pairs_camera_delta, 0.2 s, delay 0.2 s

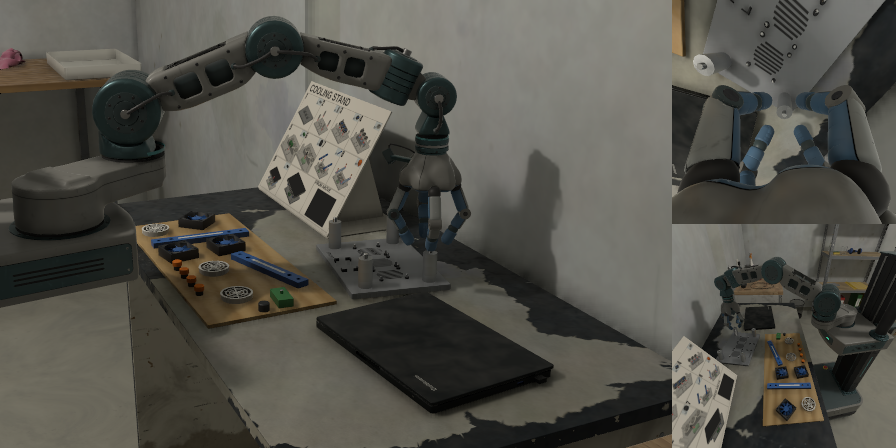R 168 22 1645, -1 95 31, 100 -1 7, 49, tips 0 -34 157, 34 0 157, 0 34 157, -34 0 157. Base. Camera 641, 1 -95 -32

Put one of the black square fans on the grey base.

position x=-27 y=-16 z=+13 rotation rx=-0.1 ry=+1.0 rz=+0.8 grip=+1 thumb thumb_x=+0 thumb_y=+0 thumb_z=+0 index index_x=+0 index_y=+0 index_z=-1 middle middle_x=+0 middle_y=+0 middle_z=-1 ring ring_x=+0 ring_y=+0 ring_z=+0 | base forward=+0 left=+0 turn_left=+0.0
